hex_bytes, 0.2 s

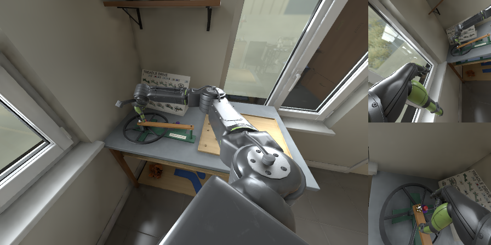R -254 453 560, 0 100 4, -61 -3 79, 53, tips 15 1 124, 15 94 127, 6 44 74, -10 40 66, -21 39 59. L -319 120 -161, -10 97 24, 35 26 -90, 96, tips 15 12 123, 21 -106 124, 4 -106 125, -13 -107 122, -28 -104 102. Base. Head -48 42. Camera 619, 0 67 74, 100 0 0

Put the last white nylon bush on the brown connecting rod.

61D76980081C8048ED90A80186077E8017E37F8800800800800800800800800800800800800800800800000800800800800800800800800800800800800800800800800800800800800
